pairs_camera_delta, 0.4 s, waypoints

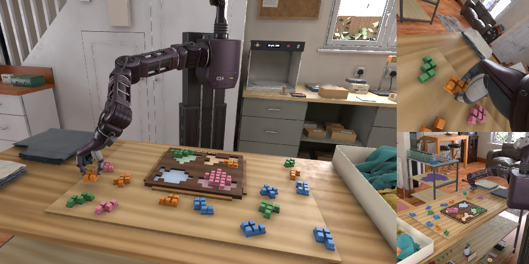R -331 123 721, -2 93 36, -100 0 -7, 15, tips 13 19 104, 12 58 105, 5 37 54, -8 33 50, -18 33 44. Base. Camera 444, 3 -93 -36

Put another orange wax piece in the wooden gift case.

position x=+50 y=-15 z=+16 rotation rx=+1.0 ry=-32.6 rz=-12.5 grip=-14 thumb thumb_x=+0 thumb_y=+10 thumb_z=-2 index index_x=+2 index_y=-11 index_z=-3 middle middle_x=+0 middle_y=+1 middle_z=-2 ring ring_x=+0 ring_y=+1 ring_z=-1 little little_x=+0 little_y=+0 little_z=+0 | base forward=+0 left=+0 turn_left=+0.0
